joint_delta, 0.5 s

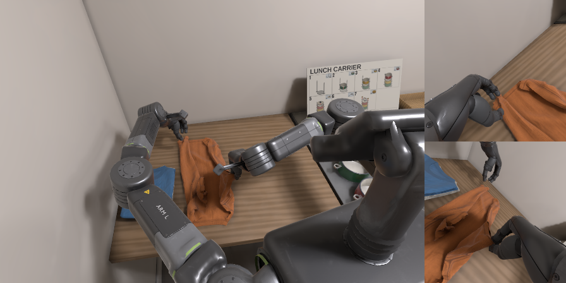R joints 97 10 -91 114 52 -99 103, 432 49 97, 3 0 -100, 100 -4 3, 0, tips 14 39 125, 22 48 125, 7 48 126, -10 43 56, -22 42 51. L joints 98 26 -100 46 117 -48 -14, 712 172 87, -6 -18 -98, -88 47 -4, 28, tips 15 -26 124, 24 -68 125, 6 -68 125, -9 -40 66, -21 -39 60. Torso joints 221. Base. Camera -49 267 764, 69 -20 -69, -32 -95 -4

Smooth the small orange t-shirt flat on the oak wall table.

R498502502448493533456500t503525490i498490496m497489494r500500500l500500500 L500500500500500500500499t500500500i500500500m500500500r500499499l500500500 B475498500
